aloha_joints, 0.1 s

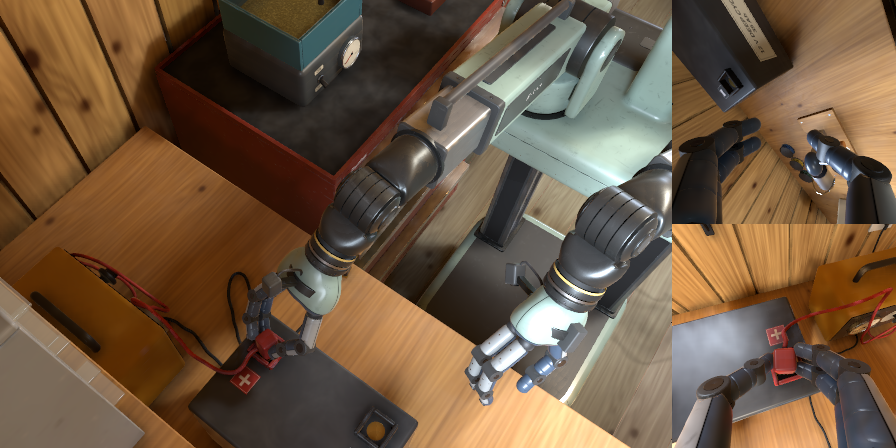R joints 3 101 89 -9 -61 103, 702 -237 234, 63 -17 -76, -25 -97 0, 18, tips 0 -17 145, 12 18 146, -12 18 146. L joints -18 111 34 -9 -80 -19, 584 41 273, 53 0 -85, -69 58 -43, 50, tips 0 34 145, 12 -33 146, -12 -33 146. Torso joints 692. Camera 882 12 1030, -40 -31 -86, -60 80 0
[-0.307, 1.929, 0.034, -0.160, -1.397, -0.329, 0.40, 0.000, 0.034, 0.145, 0.012, -0.033, 0.146, -0.012, -0.033, 0.146, 0.053, 1.765, 0.089, -0.150, -1.072, 1.798, 0.15, 0.000, -0.017, 0.145, 0.012, 0.018, 0.146, -0.012, 0.018, 0.146, 0.692]

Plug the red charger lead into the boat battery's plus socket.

[-0.307, 1.929, 0.034, -0.160, -1.396, -0.329, 0.40, 0.000, 0.034, 0.145, 0.012, -0.033, 0.146, -0.012, -0.033, 0.146, 0.015, 1.753, 0.093, -0.263, -1.094, 1.975, 0.03, 0.000, -0.001, 0.138, 0.012, 0.005, 0.141, -0.012, 0.005, 0.141, 0.692]
